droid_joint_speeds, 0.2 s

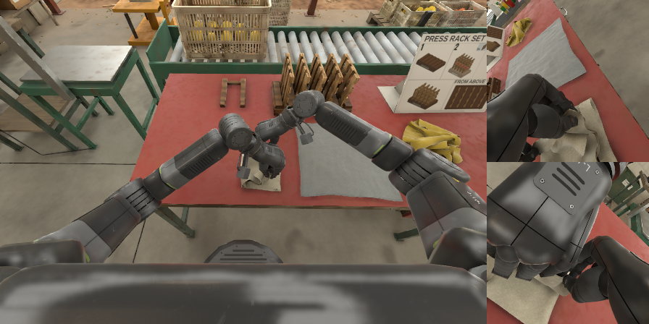R joints 55 33 -64 88 87 -68 -49, 453 -75 871, 0 0 -100, -2 100 0, 0, tips 12 49 120, 22 56 125, 3 58 126, -13 51 122, -28 53 109. L joints 39 11 -55 100 56 -78 -25, 357 -85 872, 0 0 -100, -2 100 0, 0, tips 16 -42 125, 22 -55 127, 4 -49 126, -13 -47 122, -27 -49 109. Torso joints 338. Base. Head 0 57. Camera 68 -1 1415, 53 0 -85, 0 -100 0

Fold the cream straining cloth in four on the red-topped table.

[0.08, -0.07, 0.00, 0.05, -0.03, -0.05, 0.15, 1.00, 0.000, 0.000, 0.000, 0.000, 0.000, 0.000, 0.000, 0.000, 0.000, 0.000, 0.000, 0.000, 0.000, 0.000, 0.000, 0.03, 0.13, 0.09, 0.19, 0.11, -0.12, 0.05, 1.00, 0.000, 0.000, 0.000, 0.000, 0.000, 0.000, 0.000, 0.000, 0.000, 0.000, 0.000, 0.000, 0.000, 0.000, 0.000, 0.000, 0.000, 0.000, 0.00, 0.00, 0.00]
